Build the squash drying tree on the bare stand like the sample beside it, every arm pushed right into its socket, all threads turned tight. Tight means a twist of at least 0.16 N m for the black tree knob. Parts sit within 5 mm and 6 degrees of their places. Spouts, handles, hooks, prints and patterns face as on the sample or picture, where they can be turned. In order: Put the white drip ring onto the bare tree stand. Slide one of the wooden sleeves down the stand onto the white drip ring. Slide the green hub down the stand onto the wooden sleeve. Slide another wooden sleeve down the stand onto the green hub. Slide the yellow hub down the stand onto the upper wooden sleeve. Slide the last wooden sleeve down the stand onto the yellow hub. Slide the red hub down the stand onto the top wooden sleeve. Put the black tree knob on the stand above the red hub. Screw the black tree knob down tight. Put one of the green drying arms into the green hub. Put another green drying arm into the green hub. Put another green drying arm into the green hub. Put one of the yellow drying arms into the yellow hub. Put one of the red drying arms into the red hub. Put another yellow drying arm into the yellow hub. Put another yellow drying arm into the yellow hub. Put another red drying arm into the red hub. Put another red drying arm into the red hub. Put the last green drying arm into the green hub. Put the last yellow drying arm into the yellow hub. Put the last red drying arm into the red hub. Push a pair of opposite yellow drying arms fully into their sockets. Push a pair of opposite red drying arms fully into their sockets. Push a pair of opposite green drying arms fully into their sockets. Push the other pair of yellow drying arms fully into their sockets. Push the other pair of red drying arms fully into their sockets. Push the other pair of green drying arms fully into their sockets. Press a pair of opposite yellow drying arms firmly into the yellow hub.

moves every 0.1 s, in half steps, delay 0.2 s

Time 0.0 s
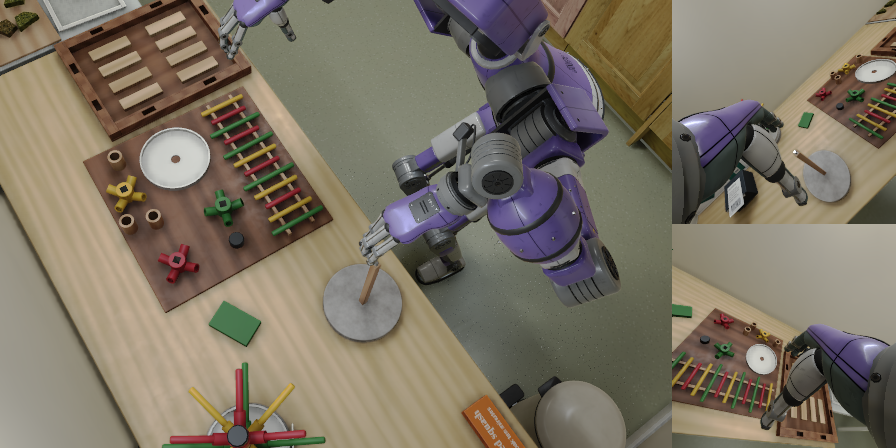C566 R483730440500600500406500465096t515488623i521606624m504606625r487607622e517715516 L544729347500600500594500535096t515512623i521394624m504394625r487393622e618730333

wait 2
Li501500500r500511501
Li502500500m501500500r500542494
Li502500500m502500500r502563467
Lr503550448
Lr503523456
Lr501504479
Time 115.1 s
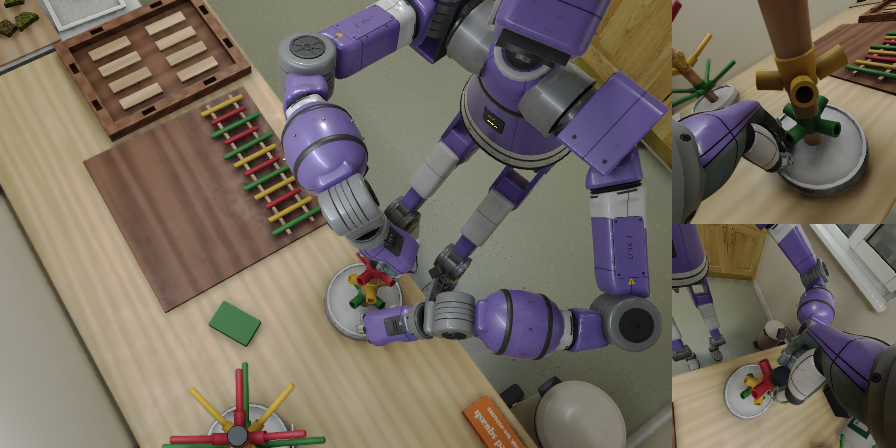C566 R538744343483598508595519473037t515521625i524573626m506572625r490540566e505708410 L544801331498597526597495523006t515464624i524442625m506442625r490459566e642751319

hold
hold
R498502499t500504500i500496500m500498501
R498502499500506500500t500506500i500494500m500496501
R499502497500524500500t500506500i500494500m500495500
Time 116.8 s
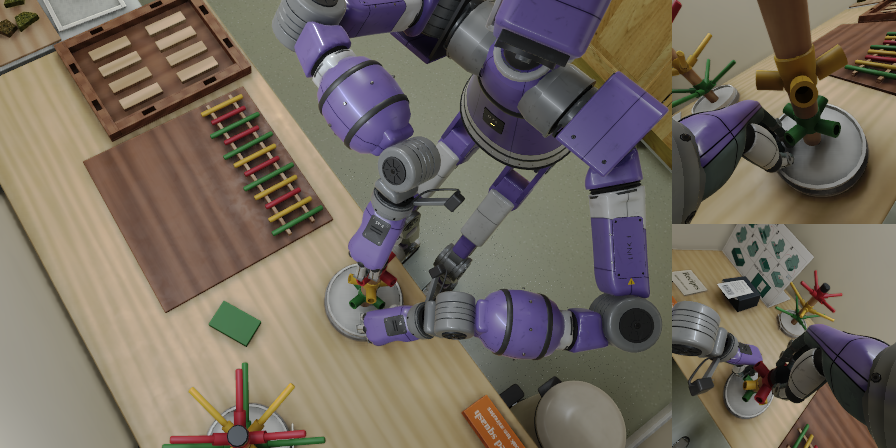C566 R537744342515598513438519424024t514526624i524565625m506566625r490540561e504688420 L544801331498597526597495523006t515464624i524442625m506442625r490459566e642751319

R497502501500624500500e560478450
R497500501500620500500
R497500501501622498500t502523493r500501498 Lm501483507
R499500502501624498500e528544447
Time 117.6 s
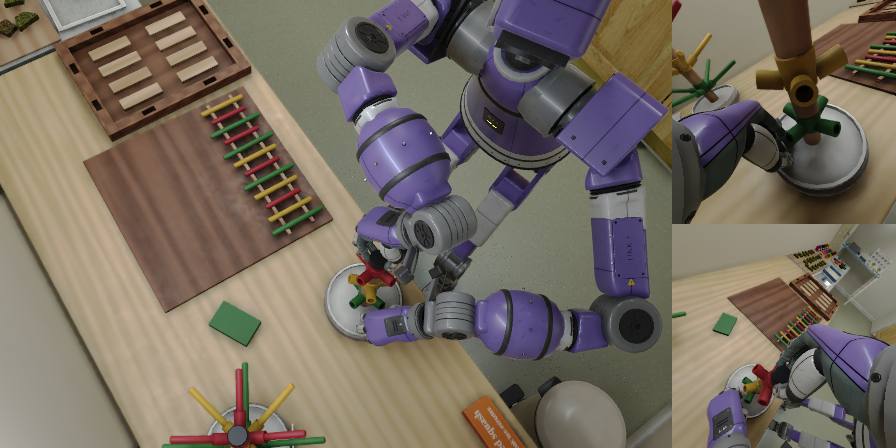C566 R537744342510598483433519572024t513526624i524565625m506566625r490542556e523688401 L544801331499597526597495523006t515464624i524442625m507442625r490459566e643751319

hold
R498502499501498498500t503518495i499491497m500492497r500501500
R496502498501492498500t501506499i500497499m500497499
R496500498500476500500t500499500i500501500m500501500r500499500 Lm500483507
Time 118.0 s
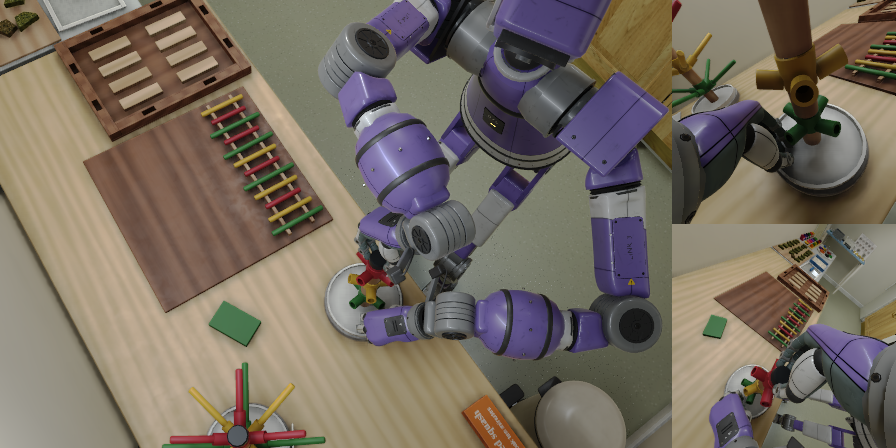C566 R537744343509598483437519576024t513526624i524565625m506566625r490542556e523690400 L544801331499597526597495523006t515464624i524442625m507442625r490459566e643751319

R497500496500454500500t499499500i500501500m500502500r500499500
R497502494500422500500t500499500i500502500m500502500e484476526
R497502494501394498500t500499500i500502500m500503500e474468541
R497500494501380498500t500496500i500506500m500505500r500500502
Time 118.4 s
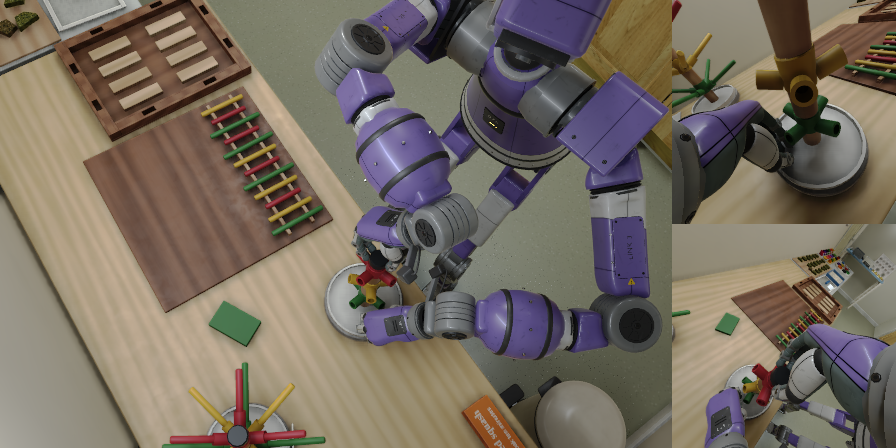C566 R537744342513598486421519559029t514524625i524567625m506568625r490542556e522689401 L544801331498597526597495523006t515464624i524442625m506442625r490459566e643751319

R499500493500380500500t500496499m500505500r500499505
R499502493500380500500t501498500i499503500m500502500r500499506
R501502494500380500500t501500500r500499506
R503502495501380498500t501501500r500499505 Lm501483507
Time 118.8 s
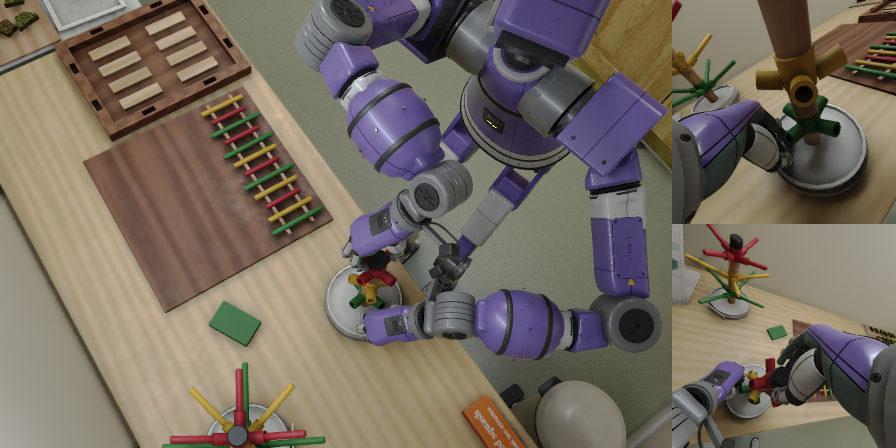C566 R537744342519598501404519478037t514520624i524572625m506573625r490541559e514686410 L544801331498597526597495523006t515464624i524442625m506442625r490459566e643752319

R502502496501380498500m501500500e452536543
R502502496501378498500r500500502
R502500496501380498500
R501502498500376500500
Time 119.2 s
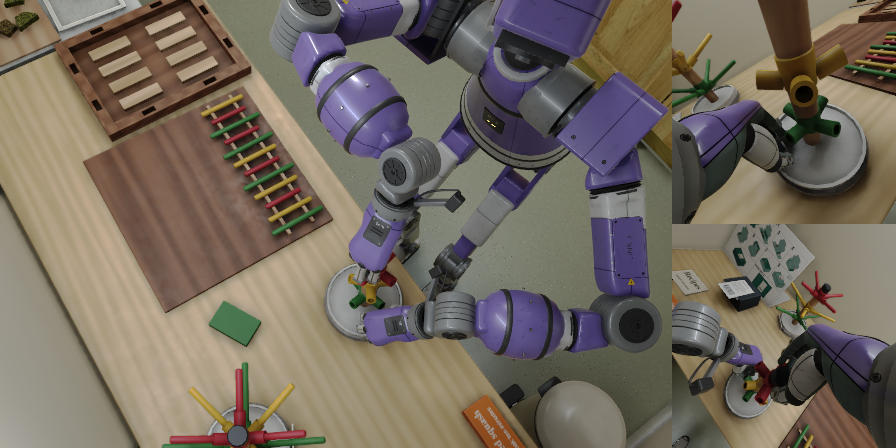C566 R537744342511598516456519413036t515521624i523572625m506573625r490540565e503692419 L544801331499597526597495523006t515464624i524442625m506442625r490459566e643751319

R501502498498378499500e489546494
R503502499501380498500
R503502499500376500500
R502502501500378500500e527532449
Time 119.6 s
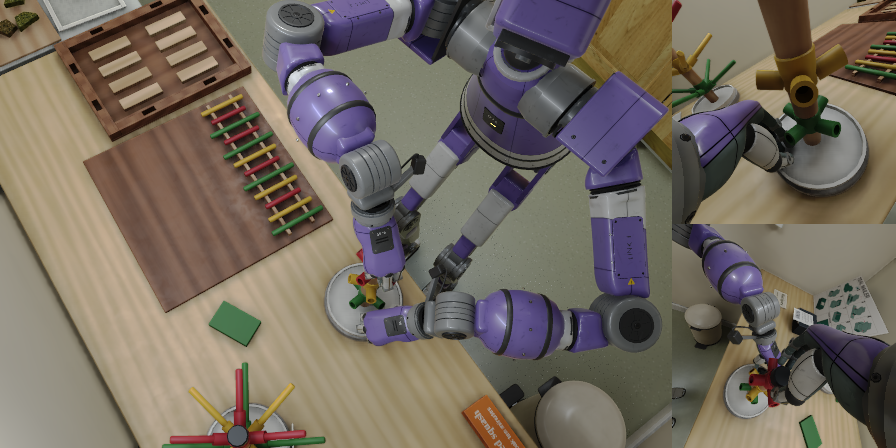C566 R538744342495598519540519410036t515521624i523572625m507573625r490540566e498703421 L544801331498597526597495523006t515464624i524442625m506442625r490459566e643751319

R499502502500386500500e534514448
R500502500500426500500
R499502497500470500500
hold
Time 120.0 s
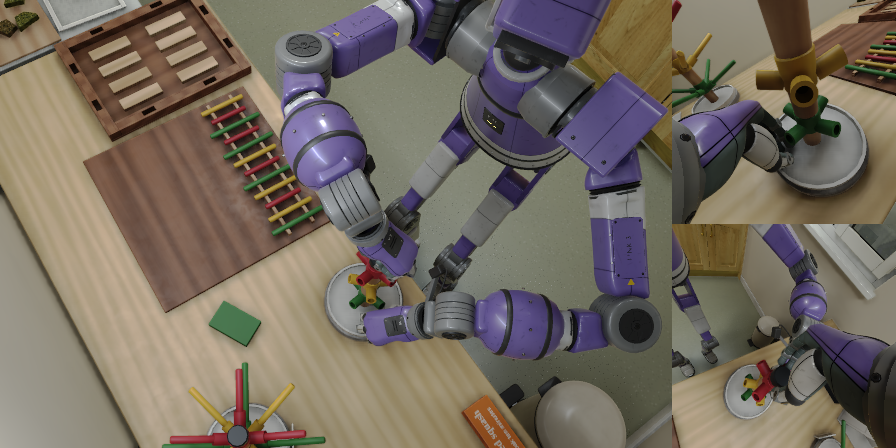C566 R538744343483598509593519469036t515521624i523572625m507573625r490540566e503709412 L544801331498597526597495523006t515464624i524442625m506442625r490459566e643751319

hold
R498502499500504500500t500503500i500497500m500497500
R498500499500508500500t500505500i500495500m500495500 Lm500483507
R496500498500524500500e491490513
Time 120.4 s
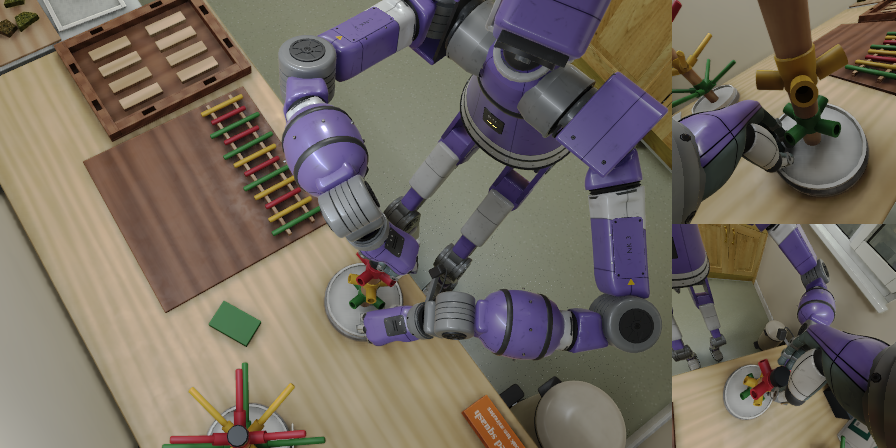C566 R538744343483598509595519474036t515521624i523572625m507573625r490540566e505709410 L544801331498597526597495523006t515464624i524442625m506442625r490459566e643751319

R497502496500546500500t500499500i500495500m500495500
R497502494500578500500i500495500m499500500
R497502494500604500500t501499500i500495500e474474545
R494502494500618500500t501509499i500497499m500496499
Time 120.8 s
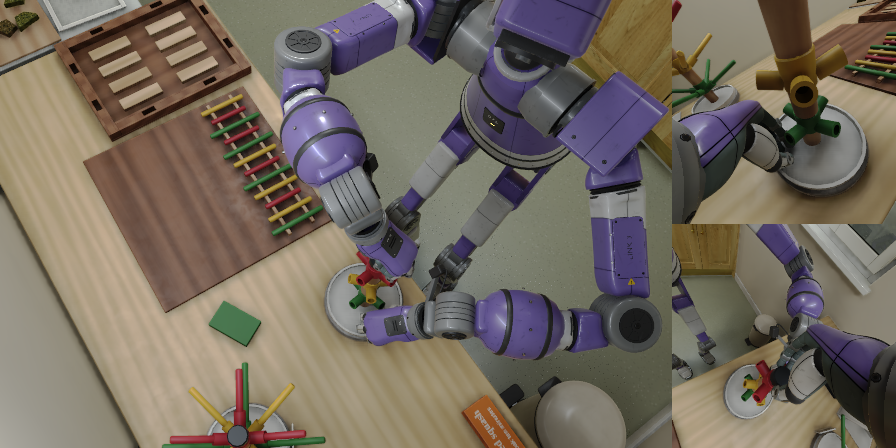C566 R538744343485598513585519451029t514523624i523566625m507567625r490540566e503708413 L544801331498597526597495523006t515464624i524442625m506442625r490459566e643751319

R493502496500622500500t502518496i499494497m500492497r500500497e490448540
R493502496500620500500t502524493i498490496m500489496e504442522
R493500496500622500500r500500497e517442507 Lm501483506
R495500497498624499500i498488497m500489496r500500497e528446490
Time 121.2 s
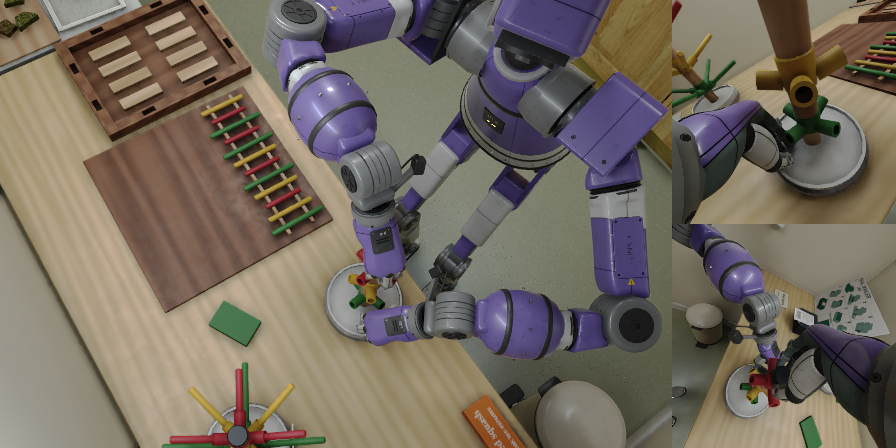C566 R538744342499598520520520404025t515526624i524565625m506567625r490540564e499700421 L544801331498597526597495523006t515464624i524442625m506442626r490459566e643751319

R494500499498624499500
R494500499500622500500r500500497e547452466
R494500499501622498500
R495500502500622500500r500501497
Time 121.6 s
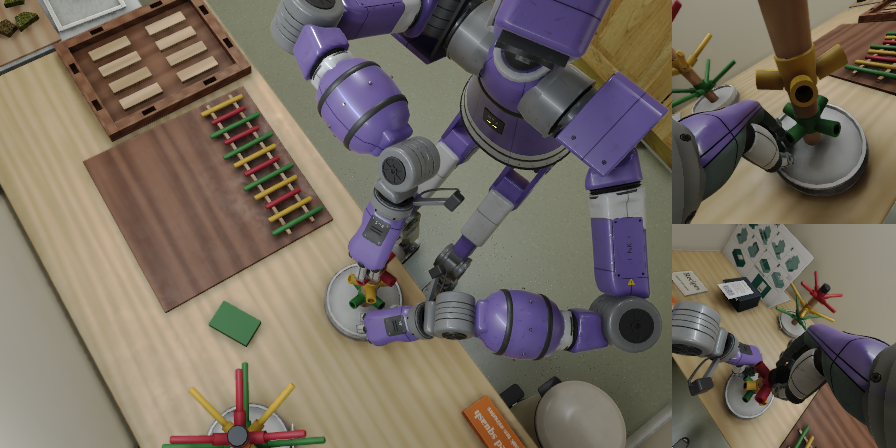C566 R537744342515598512438519424024t515526624i524565625m507566625r490540561e504689420 L544801331498597526597495523006t515464624i524442625m506442625r490459566e643751319

R496500503500622500500e557480451
R496500503502622501500
R499500502501620498500t502522493i498490496r500501499
R499500502501624498500e528546447
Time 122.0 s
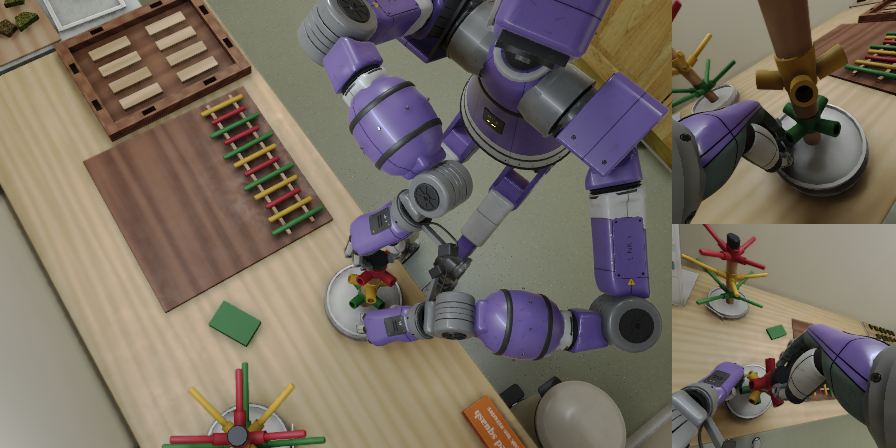C566 R537744342519598496402519500024t515526624i524564625m507566625r490541557e515683411 L544801331498597526597495523006t515464624i524442625m506442625r490459566e643751319

R501500503500612500500
R499500502500570500500m499489496r499501499
R500500500500528500500
R498500499t502519495i499491498m499491497 Lm500483507
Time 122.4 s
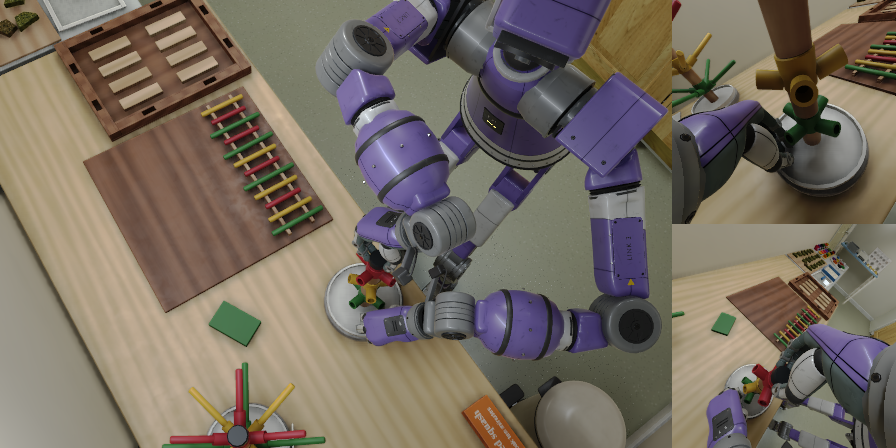C566 R537744343510598484434519572024t515526624i524564625m507566625r490542557e522689401 L544801331499597526597495523006t515464624i524442625m506442625r490459566e643751319

Rt501515496i499493499m500493498
Rt501512497i499494499m500494498
R498500499500498500500t500504499i499498499m500498499
R498500499500492500500t500499500i500500499m500500499
R497500496500476500500i500501500m500501500 Lm501484507
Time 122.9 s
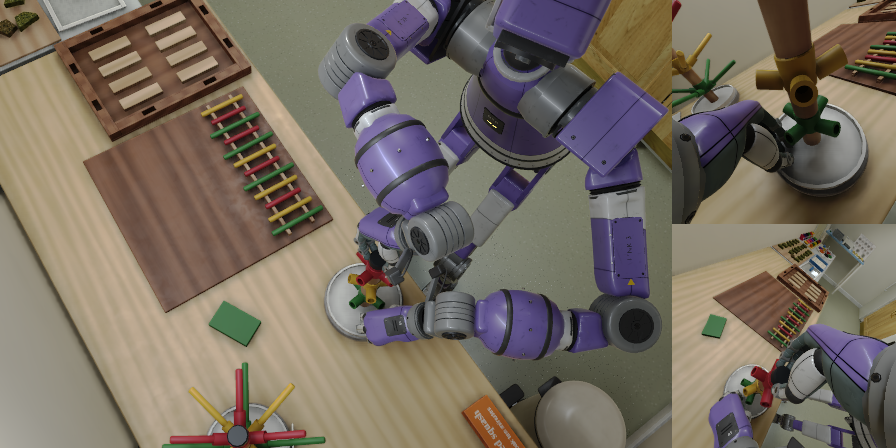C566 R537744343509598483438519576025t515525624i524565625m506566625r489543556e523690400 L544801331498597526597495523006t515464624i524442625m506442625r490459566e643751319

R497500496500454500500t500499500i500502500m500502500
R498500495498422499500t499499500i500503500m500503500e481476528
R497502494499394497500t499497500i500504500m500504500
R497500494500380500500e459486544
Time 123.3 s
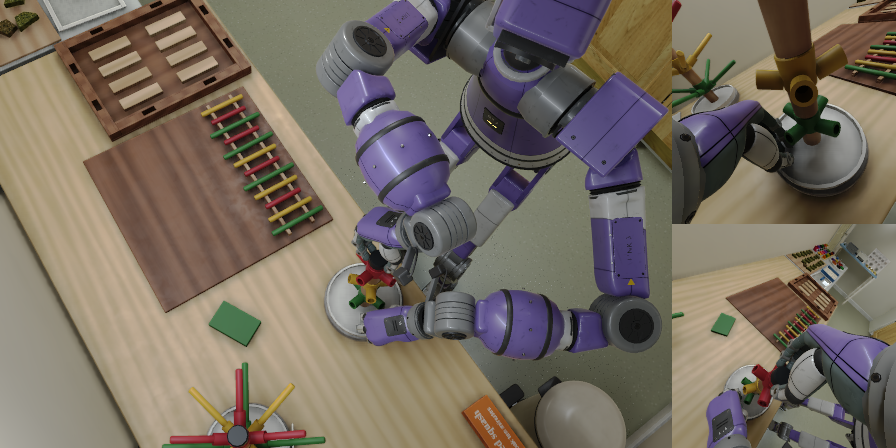C566 R537744343512598485425519564029t516523624i524566625m506567625r489543556e522689401 L544801331498597526597495523006t515464624i524442625m506442625r490459566e643751319

R498502495500378500500m500502500r500499501
R501500494500378500500i500502500r500499505
R501502494501378498500t500501500m500501500
R501502494500378500500i500502500r501499505 Lm500484507
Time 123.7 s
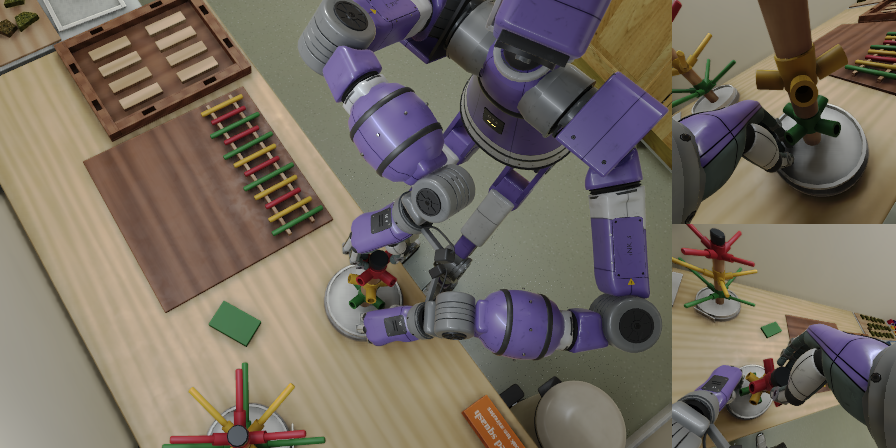C566 R537744342519598498402519489035t515520624i524570625m506571625r489543556e514686410 L544801331498597526597495523006t515464624i524442625m506442625r490459566e643751319

R502502496500380500500r501499505
R502502496500376500500r500499504e463542535
R502502496501378498500r500499503
R502500496501380498500
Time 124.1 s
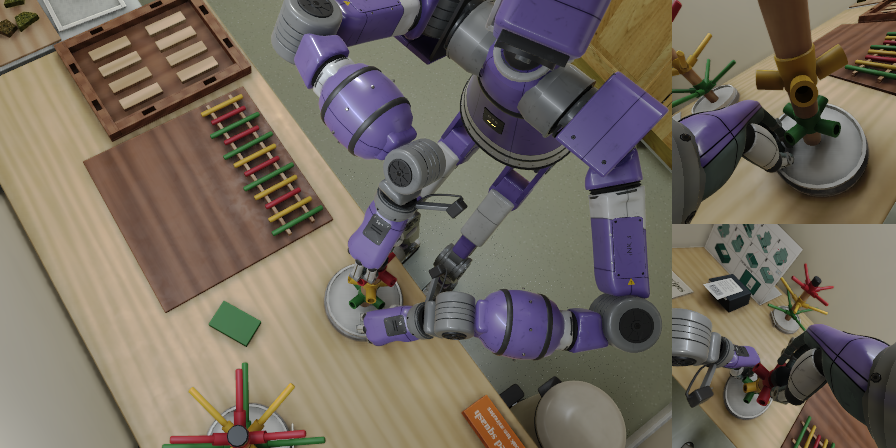C566 R537744342513598514446519418036t515521624i524572625m506572625r490541563e503693419 L544801331498597526597495523006t515464624i524442625m506442625r490459566e643751319

R501502498500380500500
R503502499500378500500r500500501
R502502501500376500500e516536461 Lm501484507
R502502501500378500500
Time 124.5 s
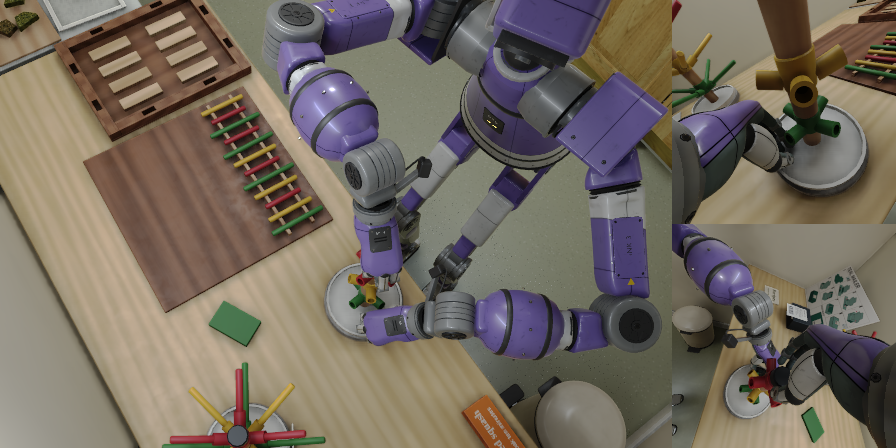C566 R538744342498598519529519406036t515521624i524572625m506572625r490540565e498704421 L544801331498597526597495523006t515464624i524442625m506442625r490459566e643751319

R502502501500386500500e535506451
R500502500500428500500
R498500499500470500500
hold
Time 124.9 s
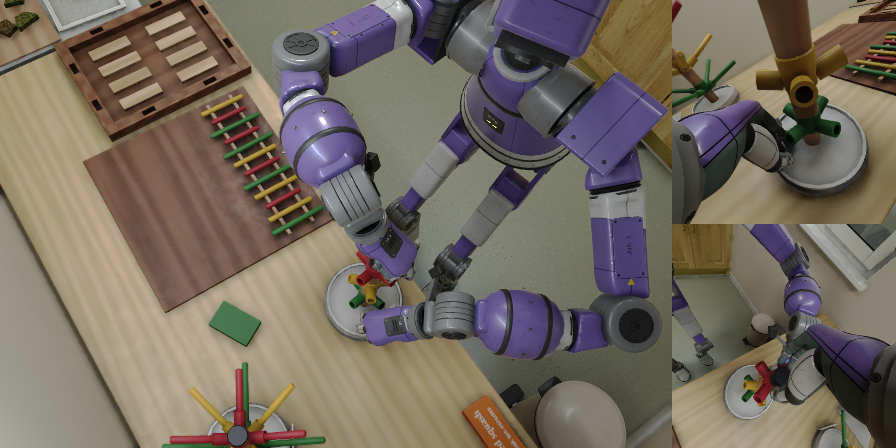C566 R538744343484598511590519462036t515521624i524572625m506572625r490540566e503709412 L544801331498597526597495523006t515464624i524442625m506442626r490459566e642751319

hold
R497502496500504500500t500503500i500498500m500498500
R497502496500508500500t500505500i500496500m500496500 Lm500483506
R497502496500524500500t500505500i500496500
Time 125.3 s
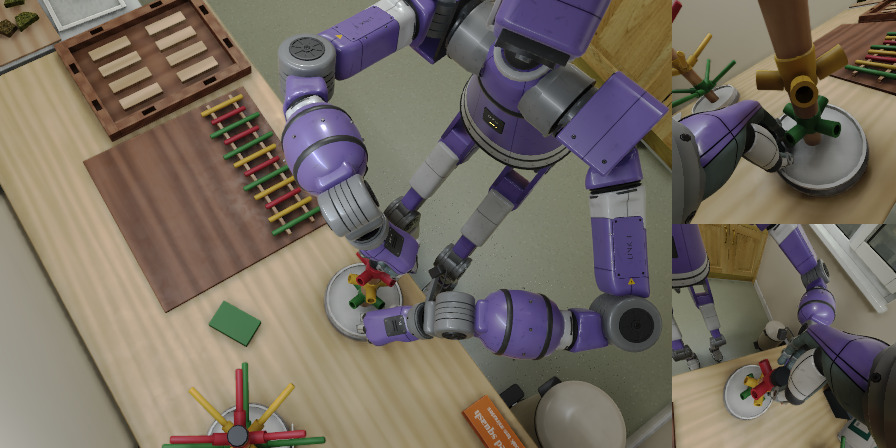C566 R538744343483598508595519474036t515521624i524572625m506572625r490540566e505709410 L544801331498597526597495523006t515464624i524442625m506442626r490459566e642751319

R498502495502546501500t499500500i500496500m500496500
R498502495502578501500i500496500m500496500
R496500495499604502500i500496500m500496500e472470549
R496500495497620501500t501502500i500501500m500501500
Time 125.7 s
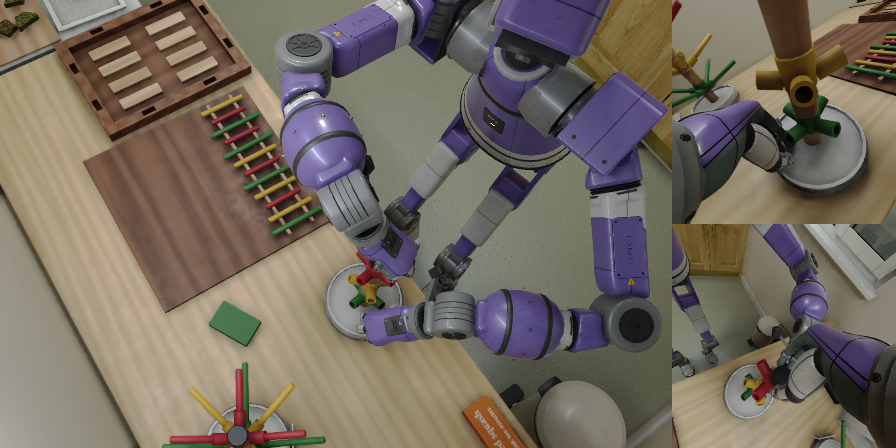C566 R538744342484598512588519457029t514524625i524568625m506568625r490540566e503709412 L544801331498597526597495523006t515464624i524442625m506442625r490459566e642751319

R495502497498620499500t502511498i499497499m500497499r500500499e489452537
R495500497499622497500t503519495i499493498m500493497r500500497
R495500497501622498500t503524493i498489497m500489496e517442507 Lm501484506
R495500497500624500500t502522494r500500497
